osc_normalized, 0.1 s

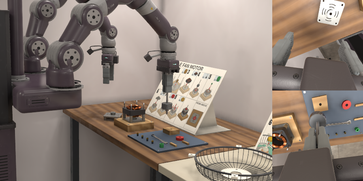R 506 -161 183, 0 -1 -100, 0 -100 1, 8. L 420 211 174, 0 0 -100, -60 -80 0, 94. Base. Camera -441 -1586 493, 48 86 -18, 87 -49 2

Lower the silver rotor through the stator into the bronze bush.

[-0.072, 0.101, 0.055, 0.000, 0.000, 0.000, 1.00, 0.000, 0.000, 0.000, 0.000, 0.000, 0.000, -0.99, 0.000, 0.000, 0.000]
